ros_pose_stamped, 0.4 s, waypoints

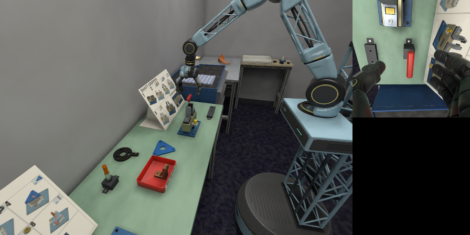R 722 -185 1054, 6 -6 -100, 99 -13 7, 92, tips 0 -63 177, 30 51 178, 0 52 179, -30 52 179. Camera 573 858 1511, 19 -82 -53, -98 -20 -4
pose: {position: {x: 0.7224, y: -0.1853, z: 1.0536}, orientation: {x: 0.751, y: 0.659, z: 0.002, w: 0.042}}
gripper: {position: 0.0916}
thumb: {thumb_x: 0.0000, thumb_y: -0.0634, thumb_z: 0.1766}
index: {index_x: 0.0303, index_y: 0.0513, index_z: 0.1782}
middle: {middle_x: 0.0000, middle_y: 0.0515, middle_z: 0.1785}
ring: {ring_x: -0.0303, ring_y: 0.0520, ring_z: 0.1785}

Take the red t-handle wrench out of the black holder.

pose: {position: {x: 0.7238, y: -0.2055, z: 1.0434}, orientation: {x: 0.751, y: 0.658, z: 0.001, w: 0.049}}
gripper: {position: 0.0605}
thumb: {thumb_x: 0.0000, thumb_y: -0.0483, thumb_z: 0.1766}
index: {index_x: 0.0303, index_y: 0.0329, index_z: 0.1783}
middle: {middle_x: 0.0000, middle_y: 0.0337, middle_z: 0.1786}
ring: {ring_x: -0.0303, ring_y: 0.0345, ring_z: 0.1786}
